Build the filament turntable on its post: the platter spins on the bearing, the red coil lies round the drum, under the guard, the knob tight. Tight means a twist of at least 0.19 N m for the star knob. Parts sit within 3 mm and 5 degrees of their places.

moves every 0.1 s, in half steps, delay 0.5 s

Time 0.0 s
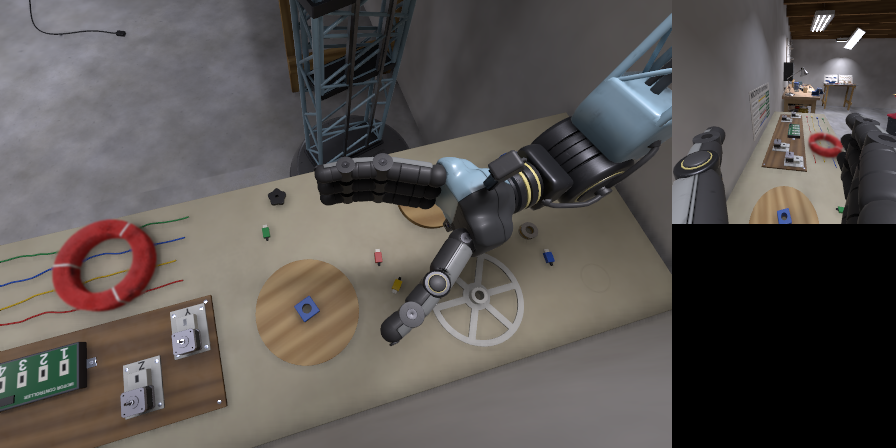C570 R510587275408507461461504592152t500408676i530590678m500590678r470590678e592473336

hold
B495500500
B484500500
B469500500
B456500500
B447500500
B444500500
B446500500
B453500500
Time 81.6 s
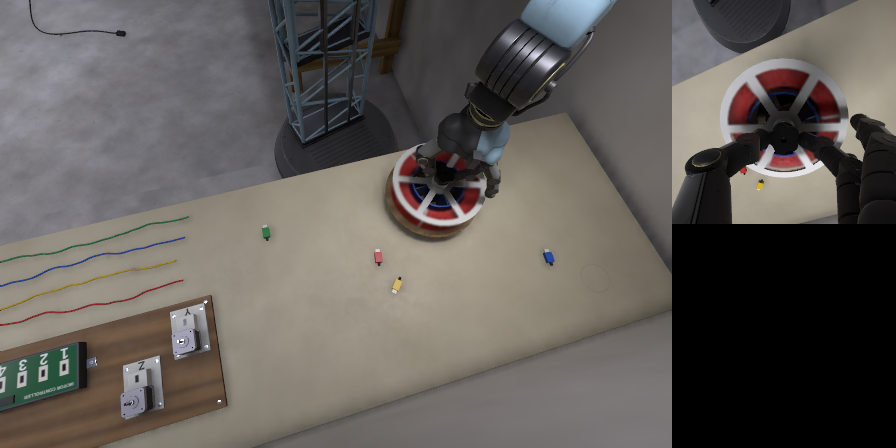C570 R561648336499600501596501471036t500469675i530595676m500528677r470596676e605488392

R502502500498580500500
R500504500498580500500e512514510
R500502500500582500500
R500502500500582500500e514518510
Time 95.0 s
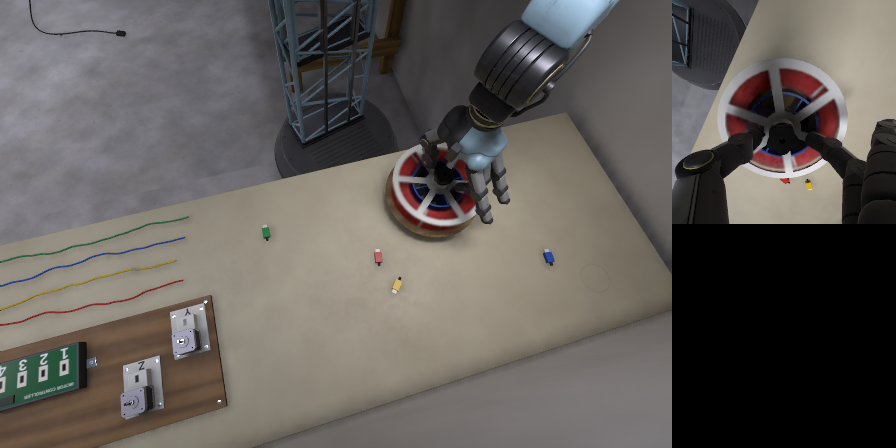C570 R561649336500600500582500442058t500459676i530620661m500540678r470621660e610494396

R504500501500420500500r500503497
R500500502500418500500
R496500499500418500500
R498500500500420500500r500503497
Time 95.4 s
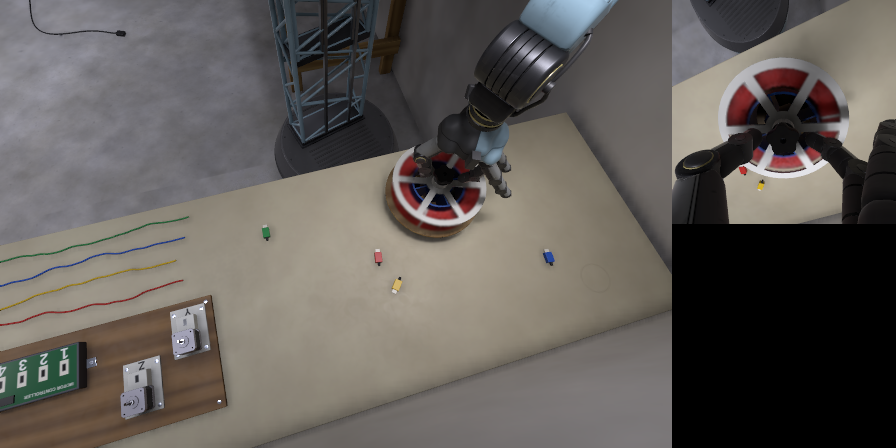C570 R560649336500600500600500500058t500459676i530623658m500540678r470620661e603486390

R502500500500420500500r500503497
R500498500500418500500r500506494
R498500500500416502500
R500500500500416502500
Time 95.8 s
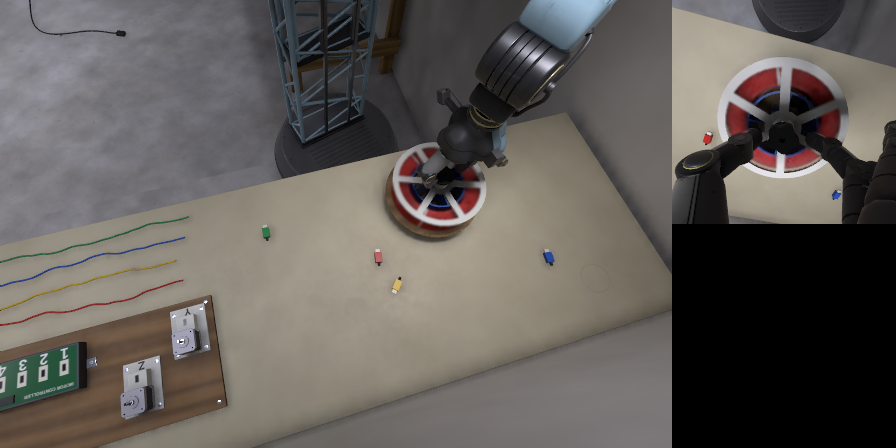C570 R561649336500600500581500559058t500459676i530625657m500540678r470619662e599484388

R502500502502416500500e470482481
R500498500502416500500
R498500498500414500500
R500500500500412500500
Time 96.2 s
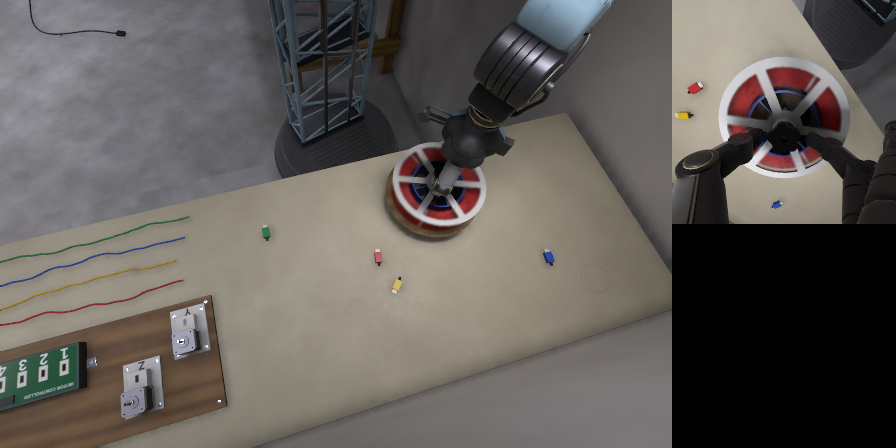C570 R561649336500600500531500595058t500459676i530625657m500540678r470618663e596481385

R500500500500410500500
R498500500502410500500
R498500500502408500500
R500498500500404500500
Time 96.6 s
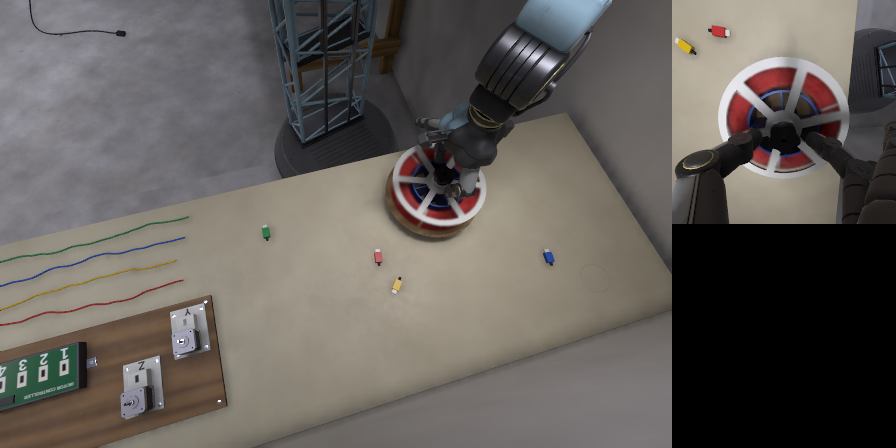C570 R561649336499600500468500595058t500459676i530625657m500540678r470619662e589477381

R500500502500400500500
R500500502502396500500
R500500500502416500500r500503497
R500498500500458500500
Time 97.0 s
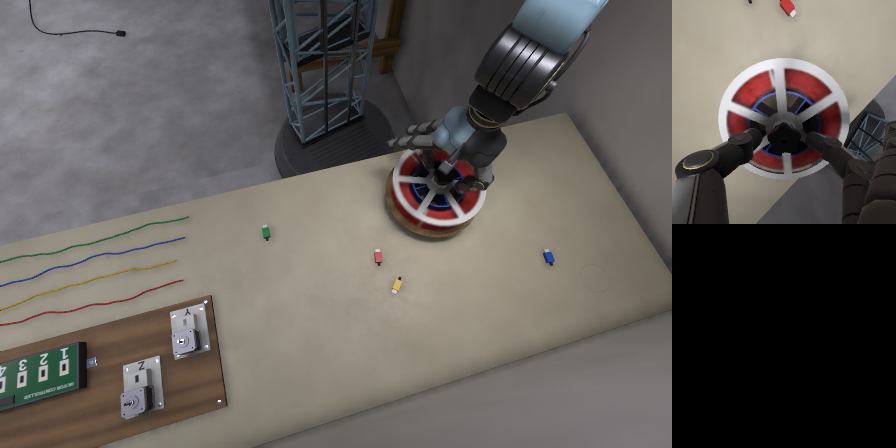C570 R561649336499600500415499552058t500459676i530625657m500540678r470619662e581473377

Rr500506495
R500500500
hold
hold
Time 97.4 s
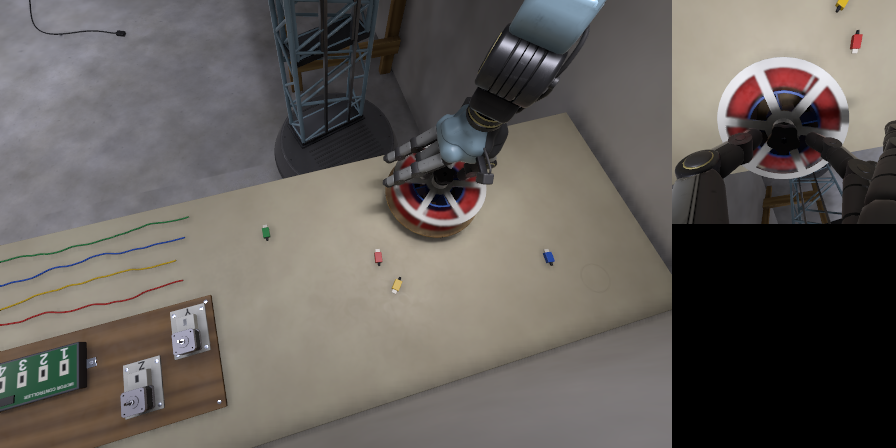C570 R561649336499600500402499479058t500459676i530625657m500540678r470619662e571470372

Rt500501500m500499500
Rt500505500m500496500
hold
Rt500505500m500495500
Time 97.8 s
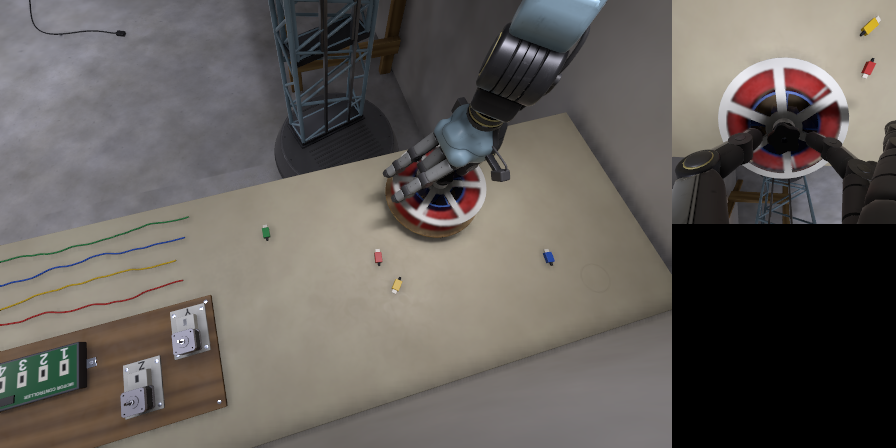C570 R561649336499600500405499469058t500459676i530625657m500540678r470623659e570470372

Rt500505500m500496500
Rt500505500m500496500
Rt500505500m500496500
Rt500505500m500496500
Rt500499500m500496500
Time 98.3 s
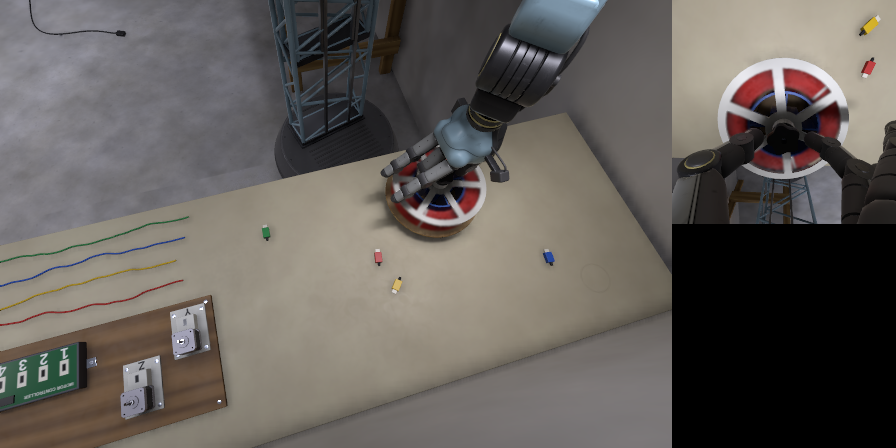C570 R561649336499600500405499469051t500462676i530625657m500537678r470624657e570470372

Rt500499500m500496500
Rt500505499i500498502m500493499r500499501
Rt500512497i500493506m500485496r500496504
Rt500518495m500478492r500492507
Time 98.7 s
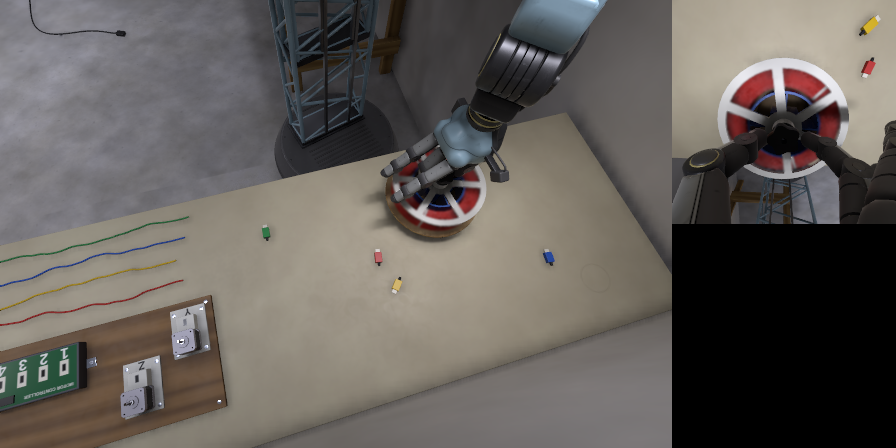C570 R561649336499600500405499469042t500467676i530625657m500532678r470624657e570470372

R500500500500512500500t500514496i500492506m500482494r500491507
R500502500500528500500t500514496i500492506m500480493r500492506
R500502500500550500500i500492506r500492506
R500500500500572498500t500515495i500492505m500479493r500492505e525508512
R500500500500588500500i500492505r500492505
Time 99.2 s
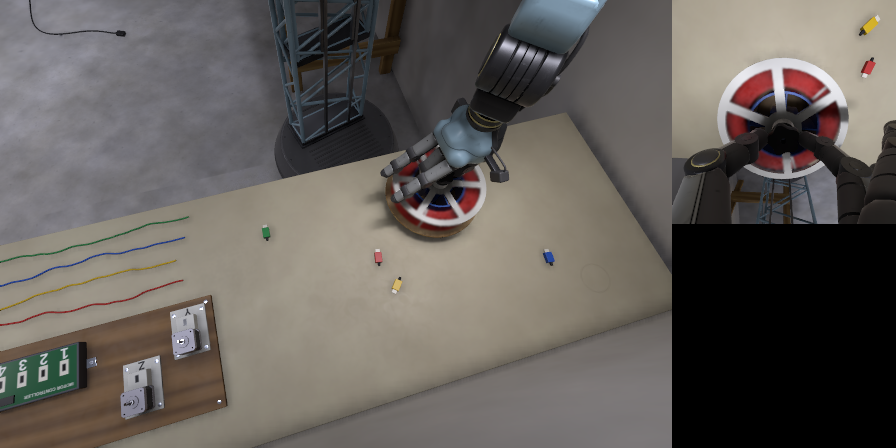C570 R561649336499600500405499469038t500468676i530621660m500529678r470622659e570470372

R500500500500596500500i500492505r500493504e547516522
R500500500498596500500i500492505r500492504
R500500500498592500500i500492505r500493504
R500500500500590500500i500493504r500493504
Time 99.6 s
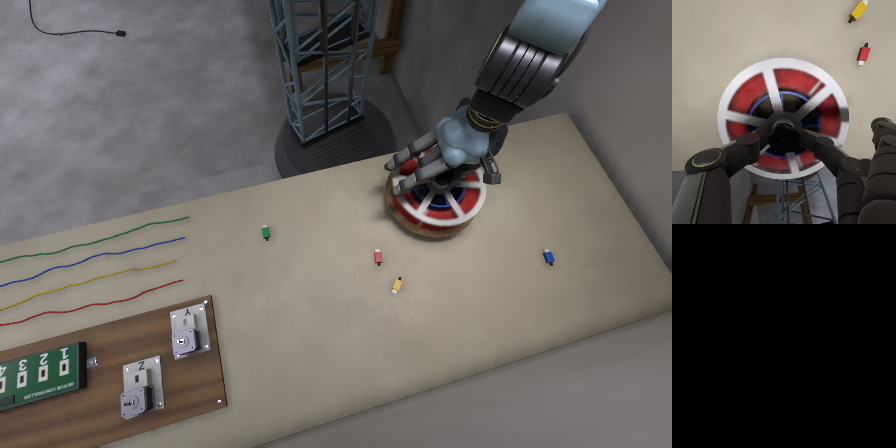C570 R561649336499600500400499497037t500469676i530612667m500529677r470613667e574471374

R500500500500590500500r500494503
R500500500498588500500
R500500500498586500500
R502500500500584500500
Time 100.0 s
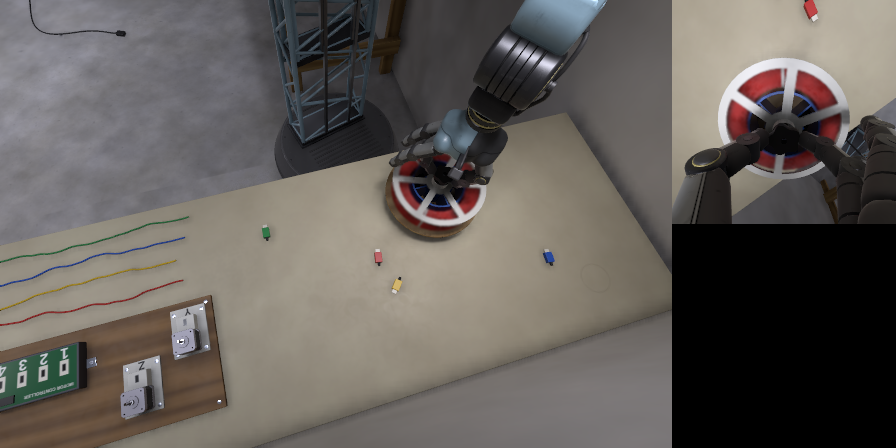C570 R561649336500600500423500564037t500469675i530603672m500529677r470603673e584475379

R502500500500584500500
R500498500498584500500
R500498500498582500500
R502500500500582500500e530522521
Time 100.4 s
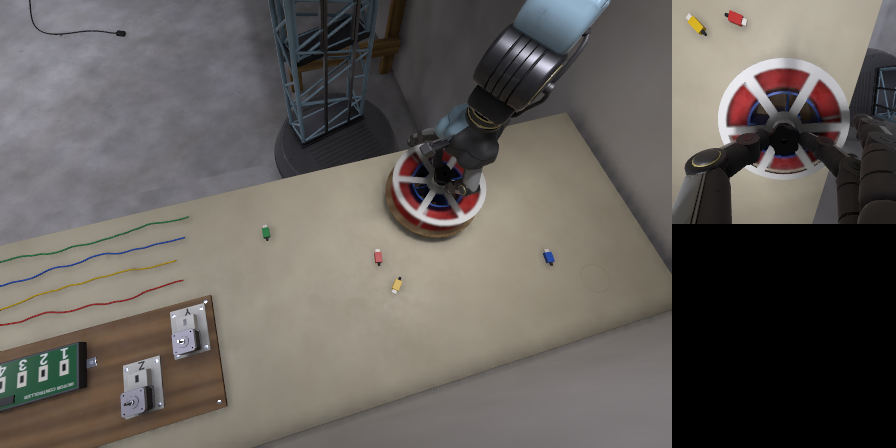C570 R561649336500600500480500598037t500469675i530598675m500529677r470596676e593479383

R502498500500582500500
R502498500498580500500
R500500500498580500500
R500498500500582500500
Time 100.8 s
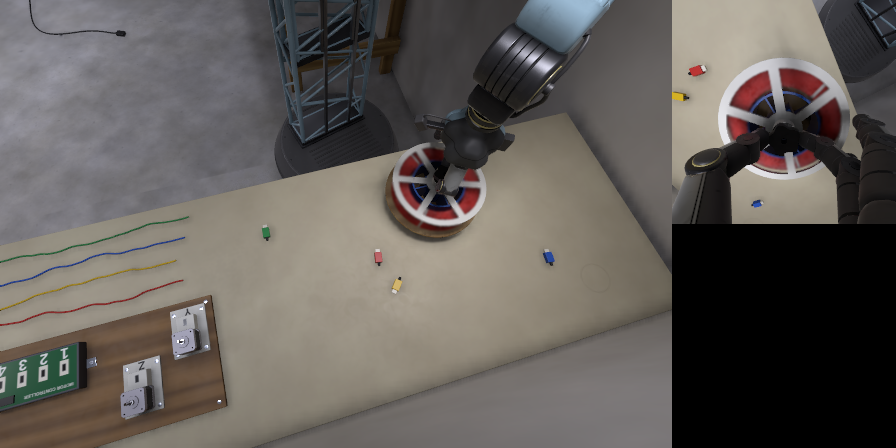C570 R561649336500600500542500591037t500469675i530598676m500529678r470596676e598483386

R502498500500582500500
R502498500498580500500
R500498500498580500500
R500498500500580500500
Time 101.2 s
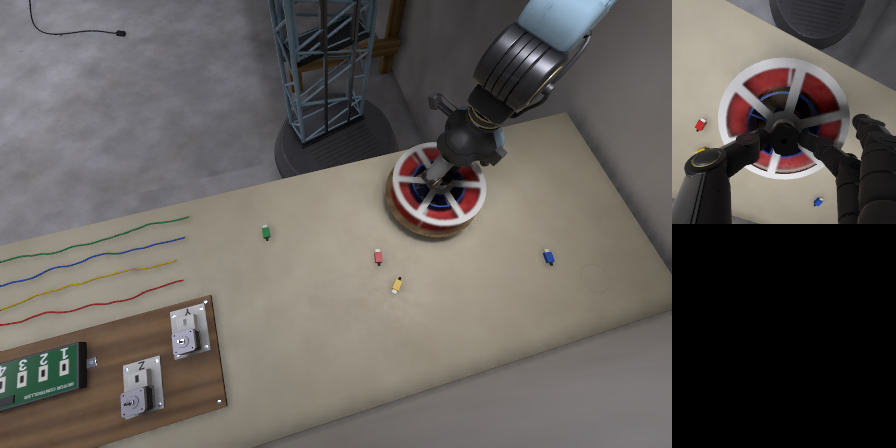C570 R561649336500600500587500549037t500469675i530598676m500529677r470596676e603486390

R502498498500582500500
R502498500500582500500
R500498500500580500500
R500498498500580500500
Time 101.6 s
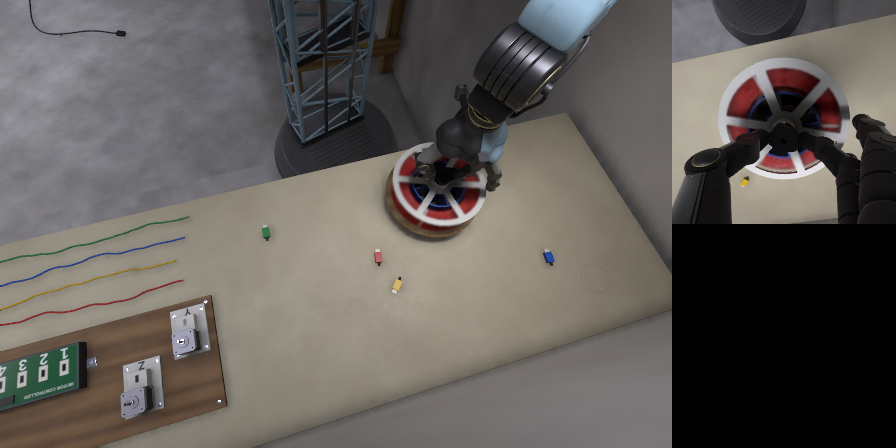C570 R561649336500600500599500490037t500469675i530598676m500529677r470596676e605488391

R500498500500582500500e514510511
R502498500500582500500
R502498500500580500500
R500498500500580500500
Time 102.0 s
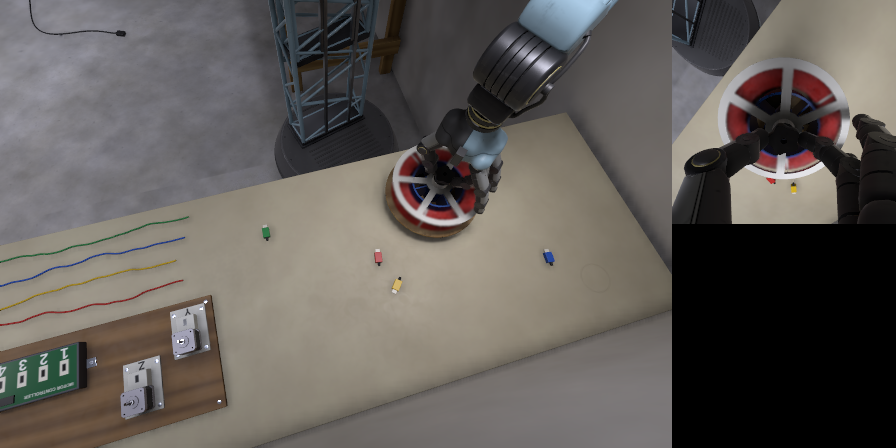C570 R561649336500600500575500434037t500468675i530598676m500529677r470596676e607490393

R500498500500580500500
R502498500500582500500e517516515
R502498500500582500500
R502498500498568500500
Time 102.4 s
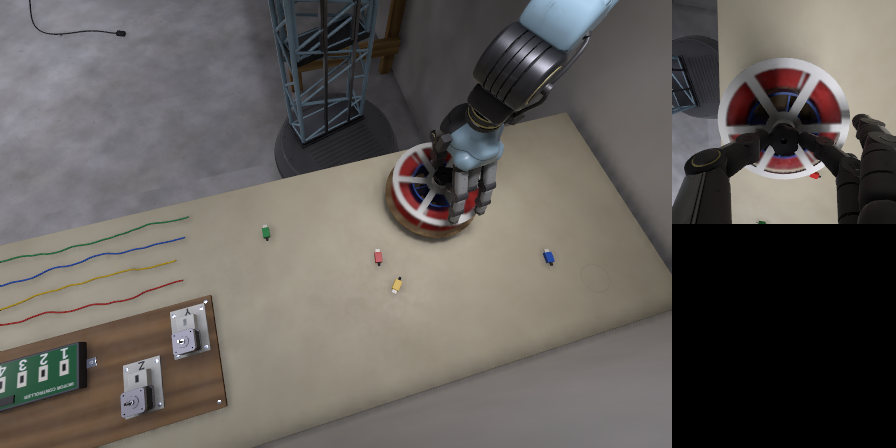C570 R561649336500600500523500403037t500468675i530598676m500529677r470596676e609492394

R500498500500536500500e505506503
hold
R502498500500500500500
hold
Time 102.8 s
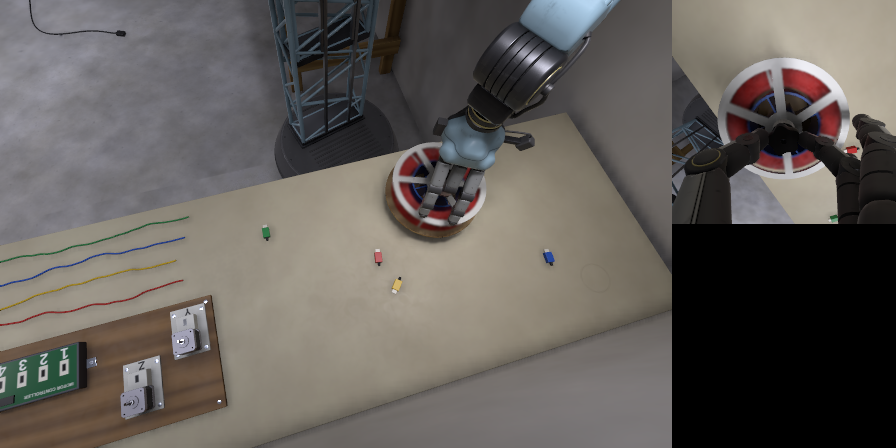C570 R561649336500600500462500408037t500469675i530598676m500529677r470596676e611495396

Rt500509498m500487496r500499500
R502498500500498500500t500502500m500498500r500499500
R500498500500496500500t500499500m500501500r500501500
R500498500r500501500
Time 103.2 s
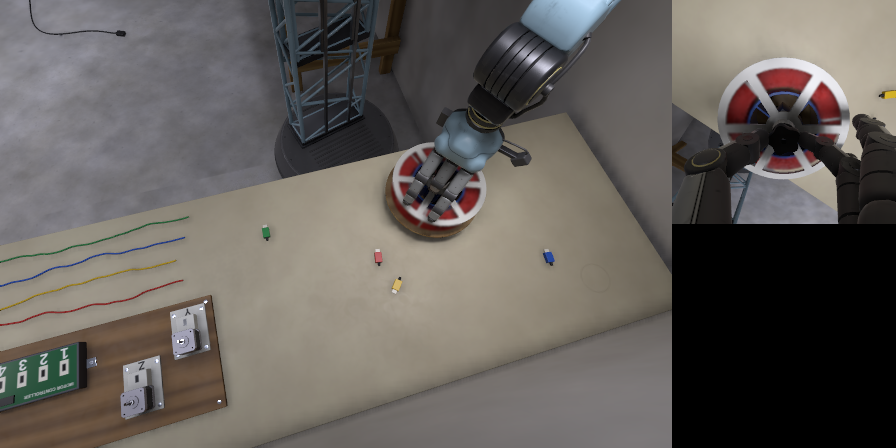C570 R561649336499600500441500419037t500469675i530598676m500529677r470596676e612496397

R500498500500494500500t500499500
R500500500500490500500t500499500m500500499
R500500500500476500500t500496500m500504500
R500500500500448500500t500491500i500512493m500509500r500513493
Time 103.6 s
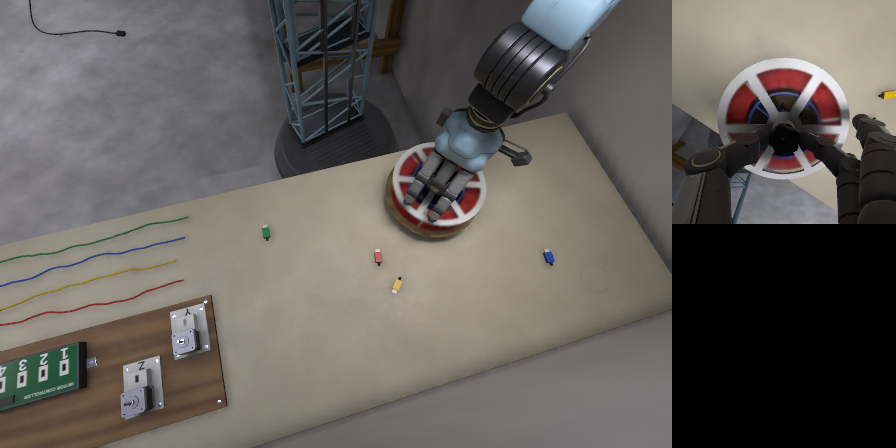C570 R561649336499600500442500419039t500468676i530598676m500530678r470595676e612496397

R500500500502426500500t500492500i500516490r500517490
R498500500502420500500i500516490r500517490
R498500500500420500500i500516489r500515489e498498498
R500498500500420500500t500499500i500513490r500513490
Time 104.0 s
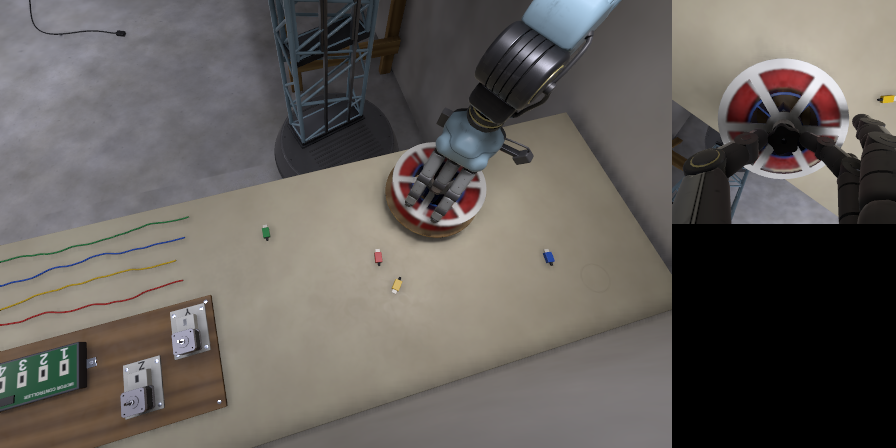C570 R561649336499600500447500415041t500466676i530598676m500531677r470596676e612496397

R500498500500418500500r500510492
R500500500500418500500r500506495
R498500500500420500500i500504496
R498500500500420500500
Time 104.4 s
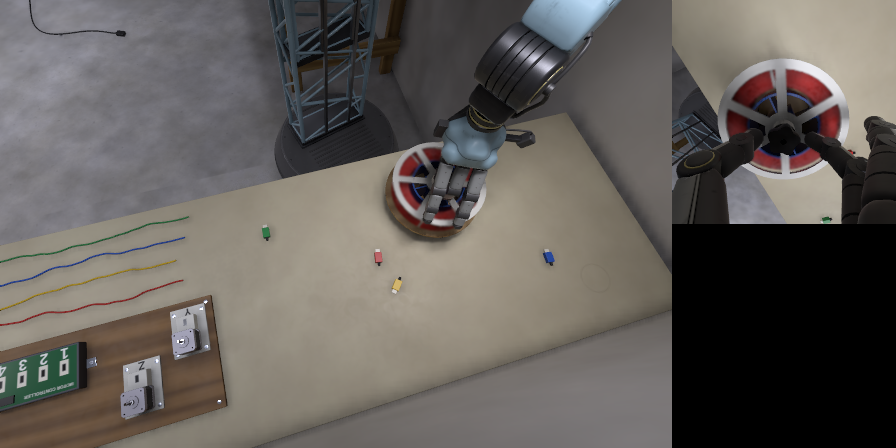C570 R561649336500600500499500400057t500459676i530613666m500539678r470612667e611495396

R498500500500420502500r500502498e472468479
R498500500500420502500i500505496e441448456
R500498498502420500500e446454462
R500498500502420500500
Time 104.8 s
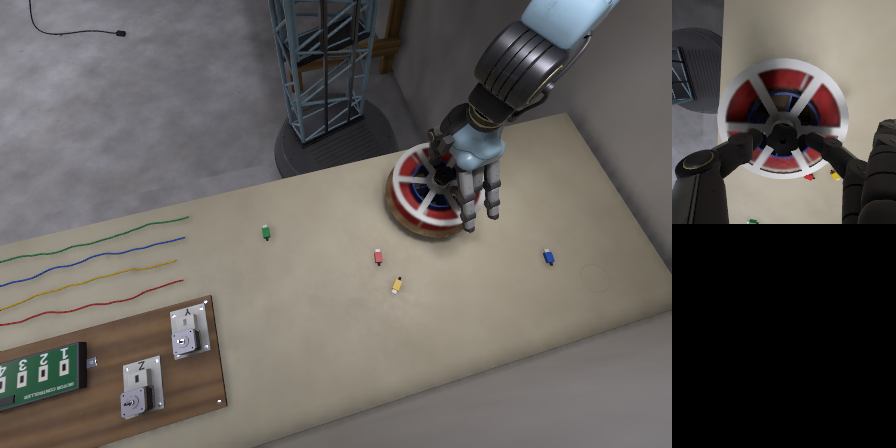C570 R561649336500600500557500418058t500459676i530621661m500539678r470624658e610493395

R502500502500420500500i500501499
R502500502500420500500
R498500498500418500500
R498500500500416500500
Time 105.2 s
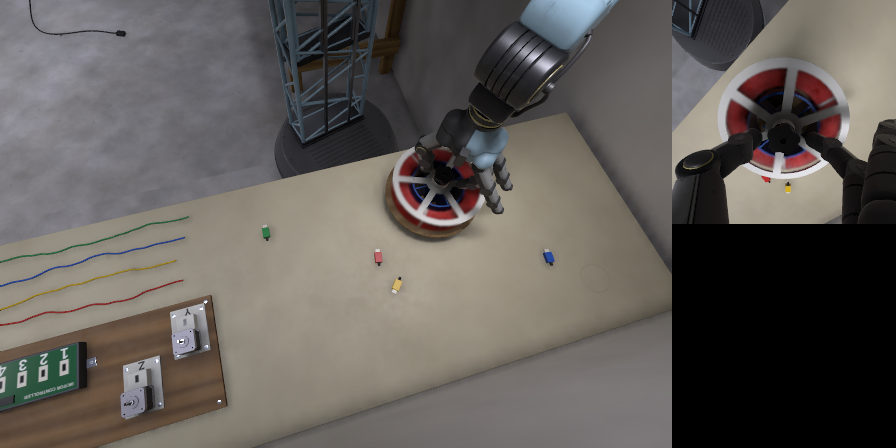C570 R561649336499600500594500466058t500459676i530623659m500540678r470622660e601485388

R500500500500416500500
R500500500500416500500
R498498500500416502500e470482483
R500500502502414502500
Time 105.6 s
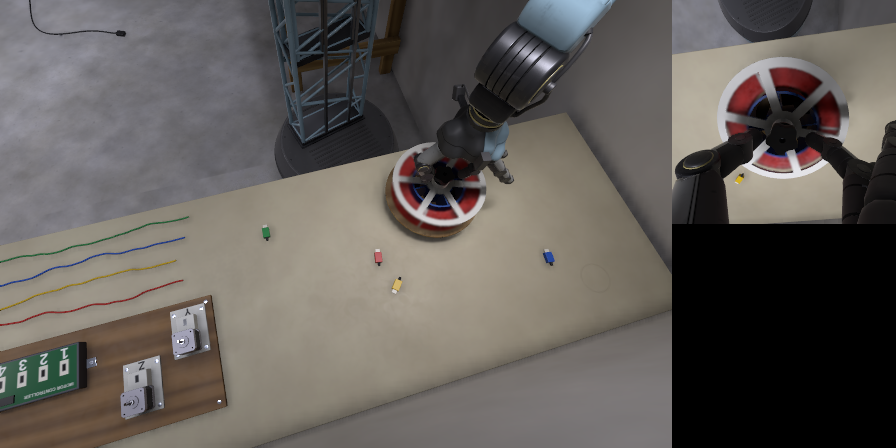C570 R561649336500600500596500527058t500459676i530625656m500540678r470622659e596482386

R500500500502412500500
R500500498500414500500
R500500500500412500500
R498500502502408500500
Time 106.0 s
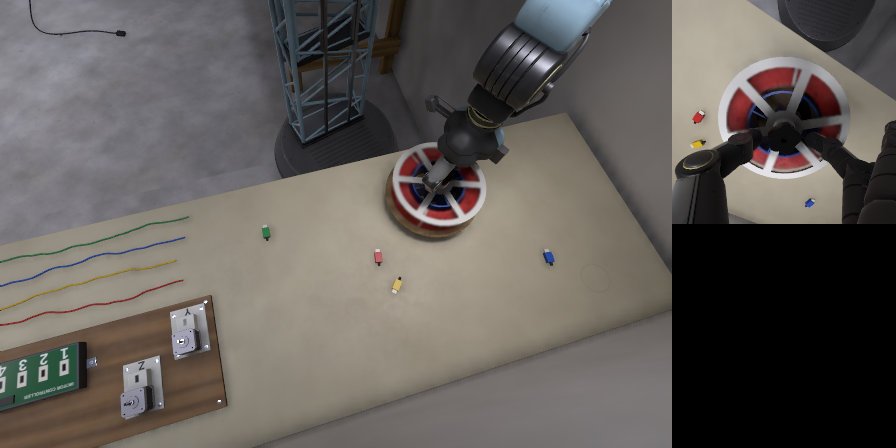C570 R561649336500600500561500579058t500459676i530625657m500540678r470622659e591478382

R500498500502404500500
R500498500500402500500
R500500500500406500500
R500500500502416500500
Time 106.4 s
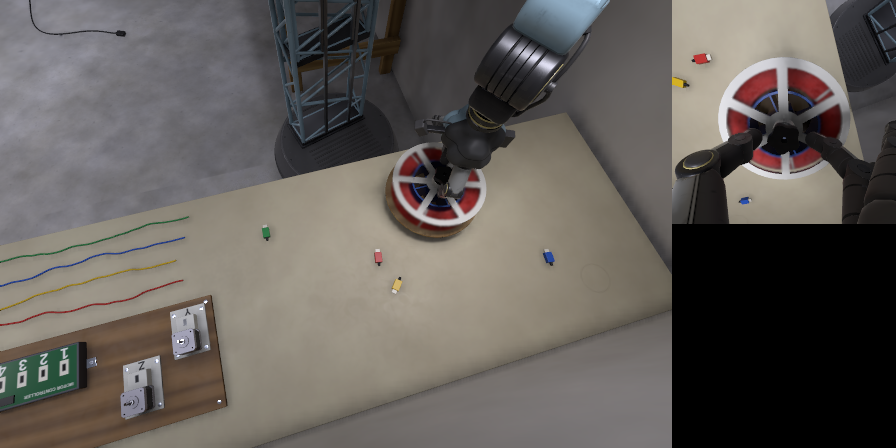C570 R561649336499600500499500600058t500459676i530625657m500540678r470622659e583474378

R500500500502426500500
R500500500500446500500
R500500500500474498500
hold
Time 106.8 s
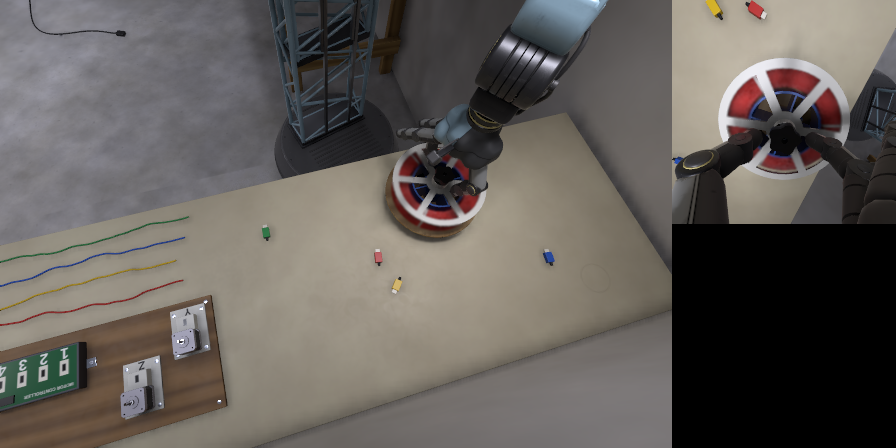C570 R561649336499600500432500573058t500459676i530625657m500540678r470622659e574471373

hold
hold
Rt500503500m500497500
Rt500505500m500496500
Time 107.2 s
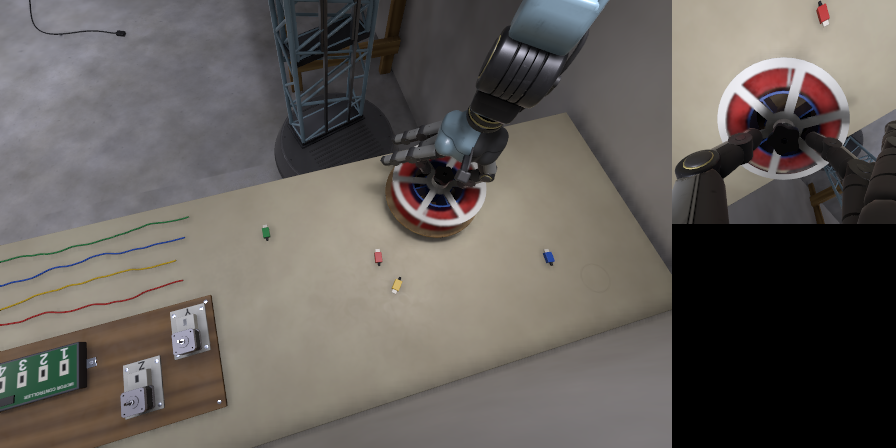C570 R561649336499600500405499533058t500459676i530625657m500540678r470622659e568470371

hold
Rt500505500m500496500
Rt500505500m500496500
Rt500505500m500496500
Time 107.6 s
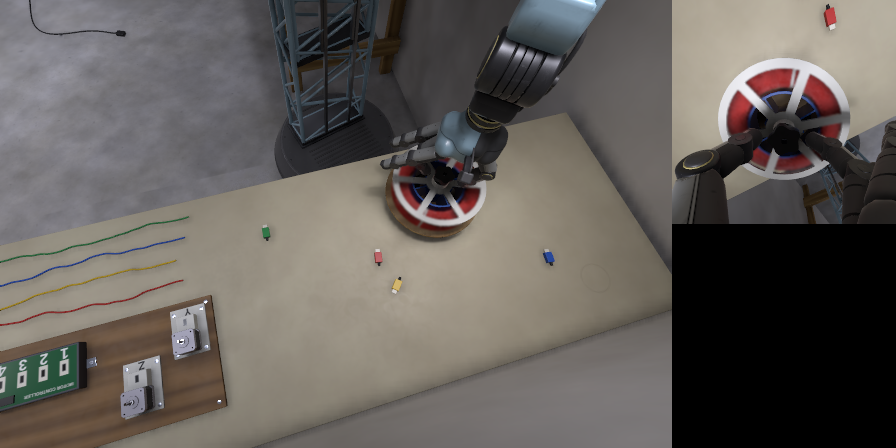C570 R561649336500600500405500532058t500459676i530625657m500540678r470622659e568470370

Rt500505500m500496500
Rt500505500m500496500
Rt500501500m500496500
Rt500502500m500497500r500502498
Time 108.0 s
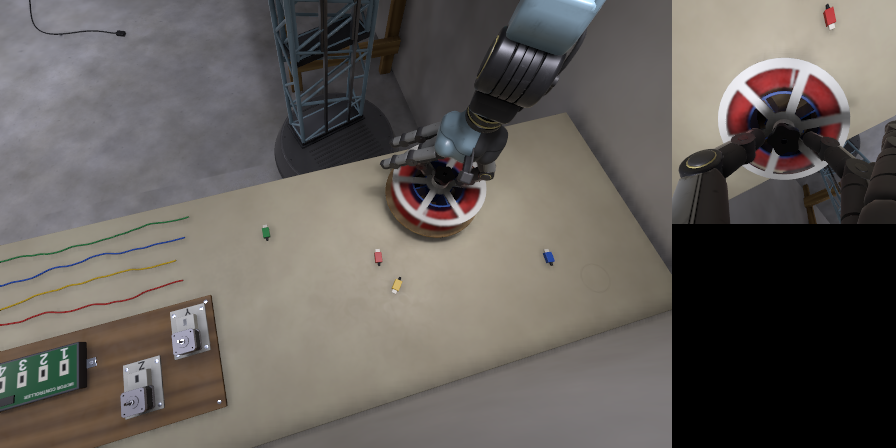C570 R561649336500600500405500532048t500463676i530625657m500535678r470622659e568470370

Rt500508498i500496504m500488497r500499500
Rt500514496i500493506m500480494r500496503
R500500500500508500500t500516495i500493506m500477492r500493505
R500500500500520500500t500517495i500492506m500477492r500494505
R500500500500540500500i500492506r500496503
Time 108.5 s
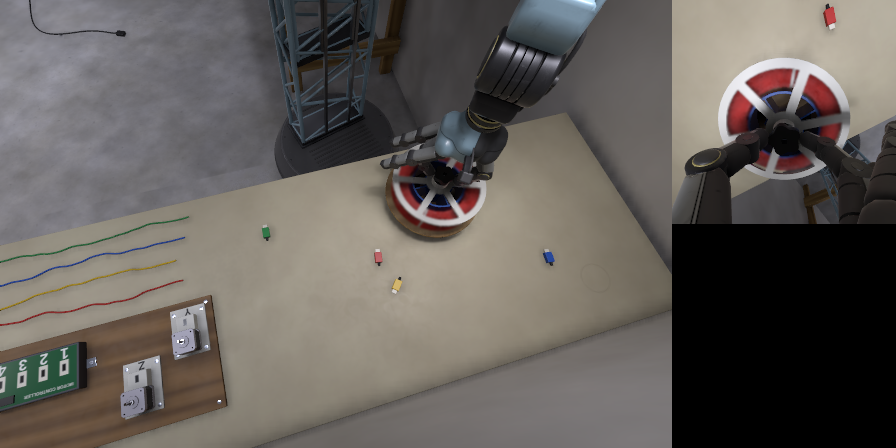C570 R561649336500600500405500532040t500468676i530625657m500531678r470622659e568470370

R500500500500564500500i500492506r500498501
R498500502500582500500i500492505r500498501
R500500502498592500500i500492505r500498501
R500500502500596502500t500516495i500492505r500495503
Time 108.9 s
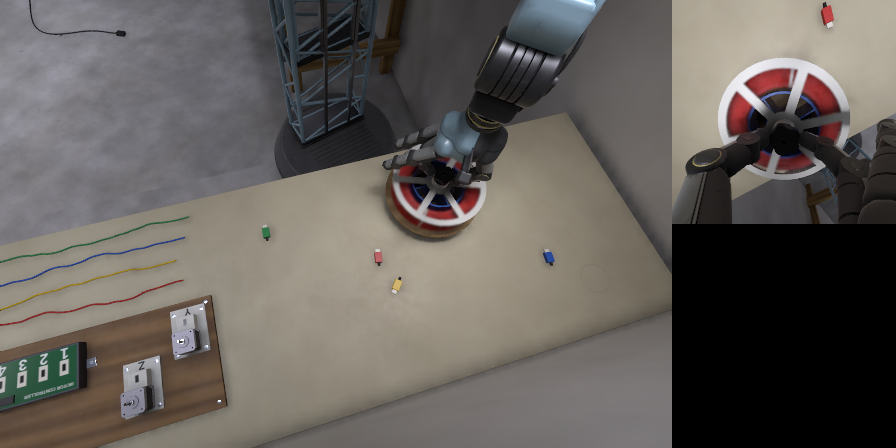C570 R561649336500600500408500539037t500469676i530618663m500529677r470611668e569470371

R500500500500594500500i500492505r500494503
R500500500498592500500
R500500502500590500500r500496502
R500500500500588500500i500498501r500495503
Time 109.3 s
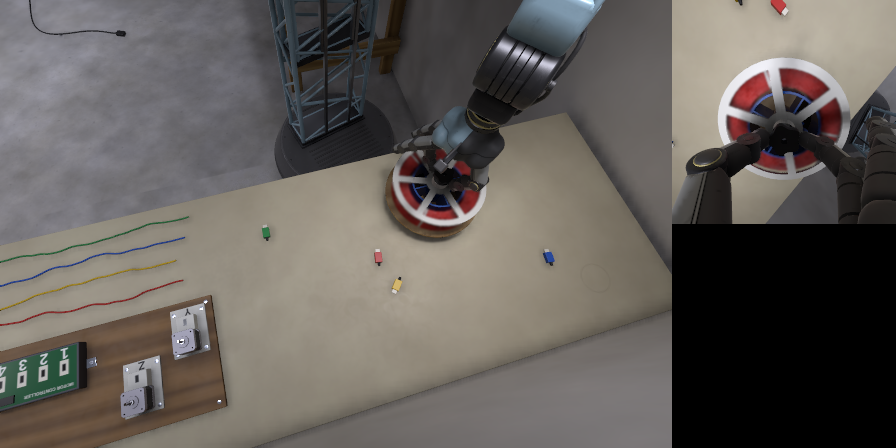C570 R561649336500600500445500583037t500470676i530608670m500529677r470608670e577472375

R500498500500586500500
R500498500500586500500
R502500500500584500500
R502500500498582502500
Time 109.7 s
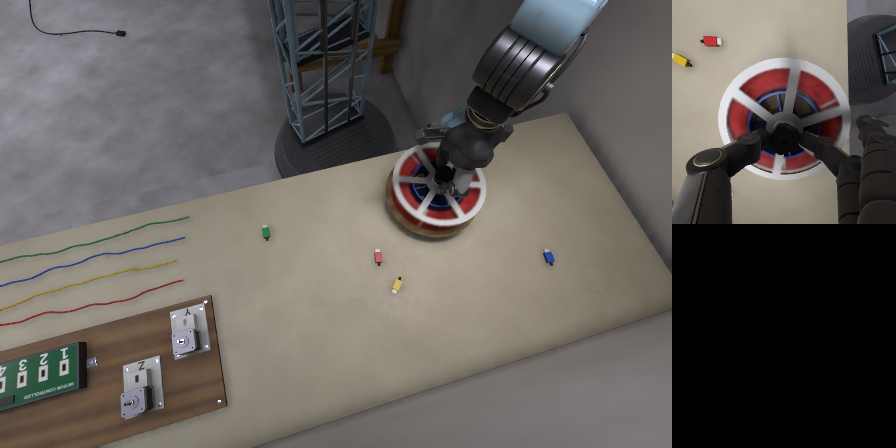C570 R561649336500600500512500599036t500470676i530600674m500529677r470602673e588477380

R502498500498582500500e533520522
R502498500500582500500
R502498500500580500500
R502498500498580500500
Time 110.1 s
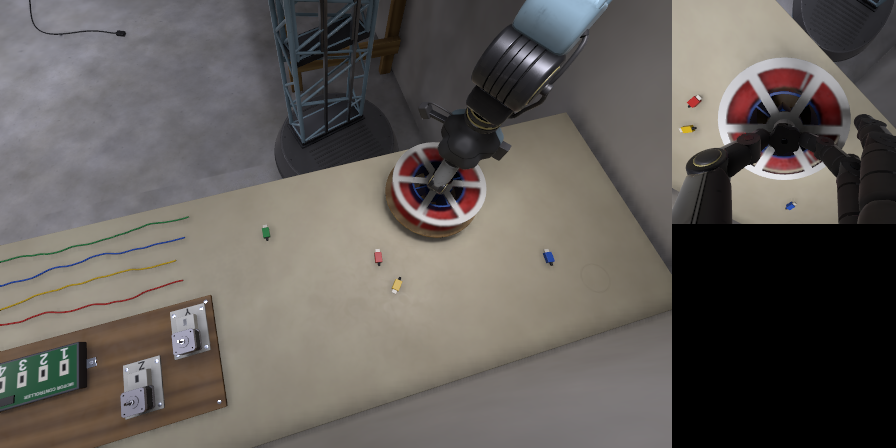C570 R561649336500600501570500571036t500470676i530599675m500529677r470598675e595481384

R502498500498580500500
R502498500500580500500
R502498498500582500500
R502498500500582500500
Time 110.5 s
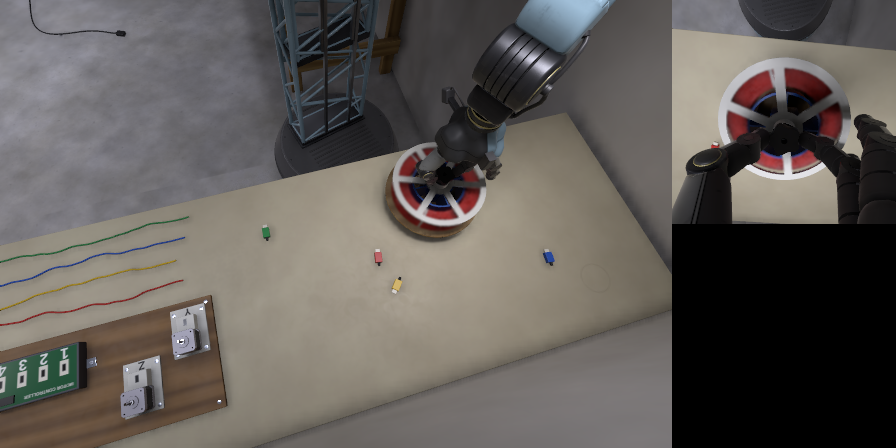C570 R561649336500600500599500517036t500470676i530599675m500529677r470598676e600485388

R502498500500580500500
R502498498498580500500
R502498498498580500500
R502498498500580498500
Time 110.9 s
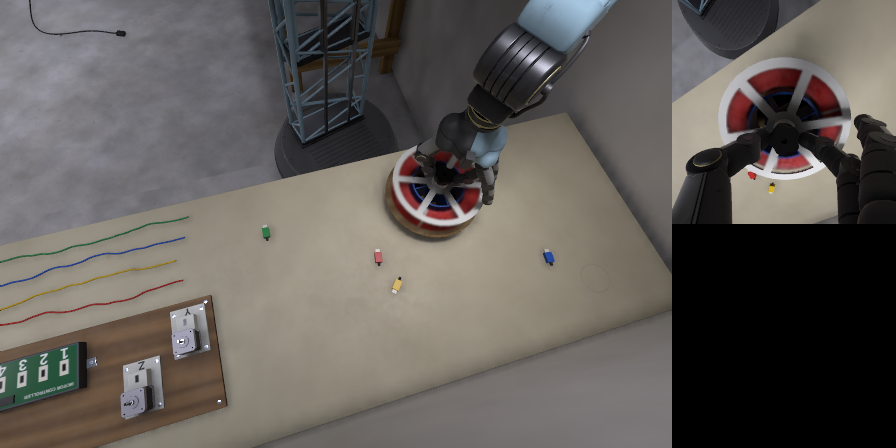C570 R561649336499600500590501457036t500469676i530599675m500529677r470598676e604487390

R502498498500582498500
R502498498500582500500
R502498498500580500500
R500498498498580500500e519518517
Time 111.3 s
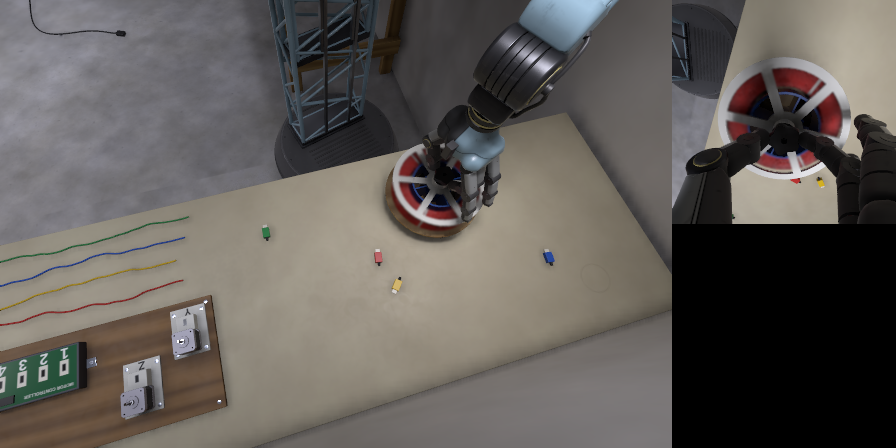C570 R561649336499600500549501413036t500469676i530599675m500529677r470598676e606490392

R500498498498582500500
R502498498500578500500e512512510
R500498498500550498500
hold
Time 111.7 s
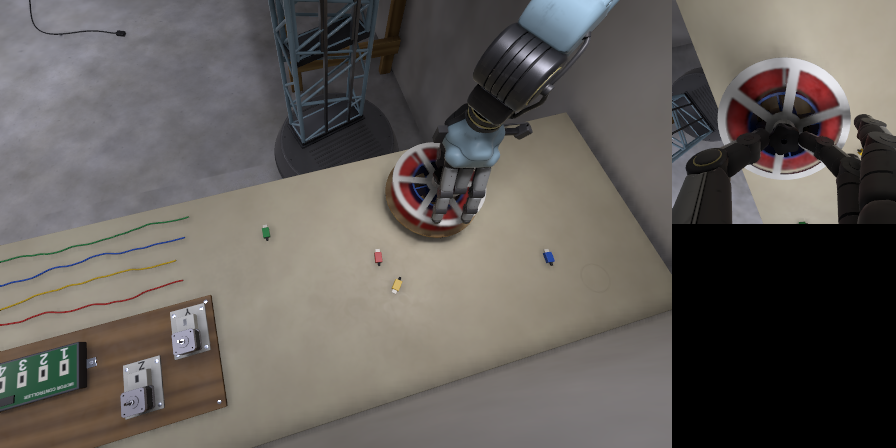C570 R561649336500600501489500401036t500469676i530599675m500529677r470598676e607491393

R500498500500502500500
hold
hold
Rt500513496i500499500m500482494
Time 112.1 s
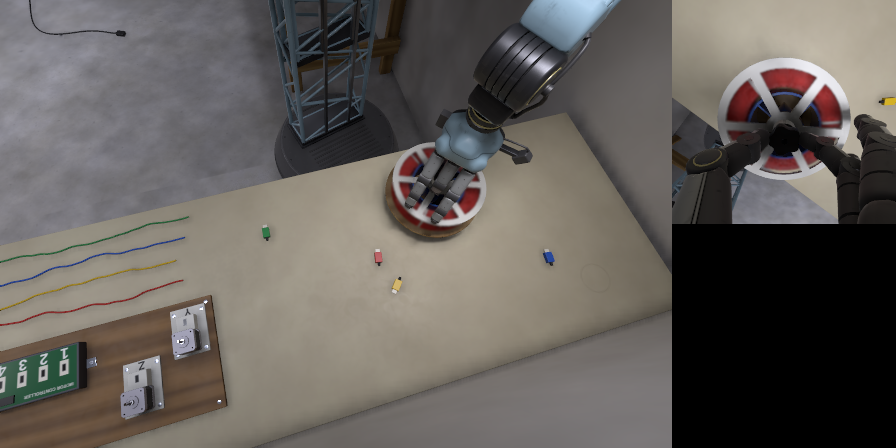C570 R561649336500600500441500420036t500469676i530599675m500529677r470598676e610494395

R500498498500498500500t500505499m500493499
R500498498500496500500t500499500i500501500m500500501
R500498498500494500500i500501500m500501500
R500498500500492500500t500499500
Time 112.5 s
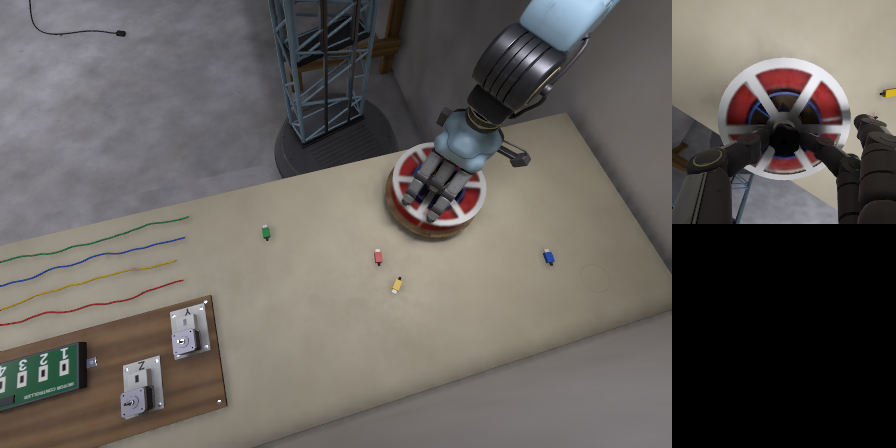C570 R561649336500600500440500420037t500470676i530599675m500529677r470598676e610494395

R500500500500484500500m500501499
R500500500500456500500t500498499m500502499
R500500500500430500500t500493500i500507496m500506500r500508496
R498500500500420500500t500489499i500513492m500508500r500515491
R498500500500418500500t500491500i500518488m500506501r500514491e486484489
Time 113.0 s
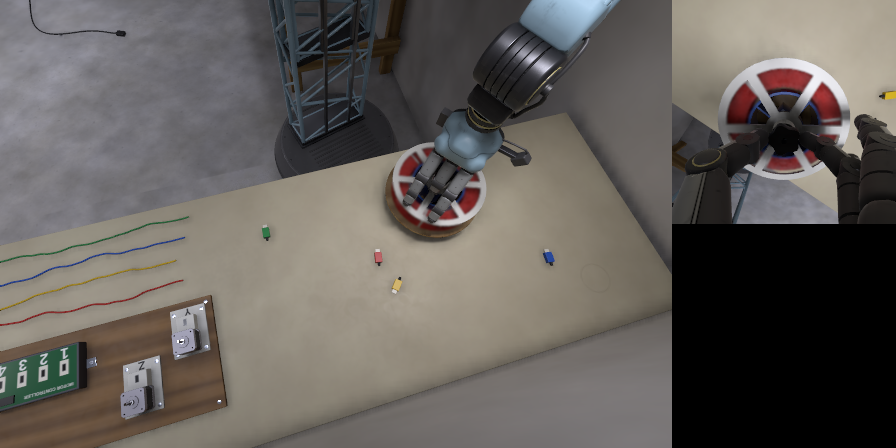C570 R561649336500600500443500418041t500467676i530600675m500531678r470598676e610494395

R500500500500418500500t500496500i500517488r500511492
R500498500500420500500r500511491
R500500502500420502500i500508493r500512491
R500500500500418502500
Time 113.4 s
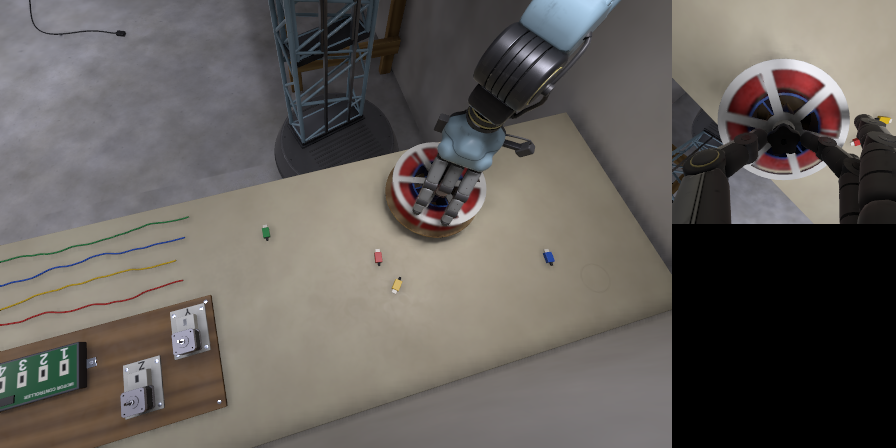C570 R561649336500600500477500403047t500464676i530602673m500535677r470602674e609493394

R500500500500418500500i500503497
R498500500502418500500r500502498
R498500500502418500500
R500500500500420500500
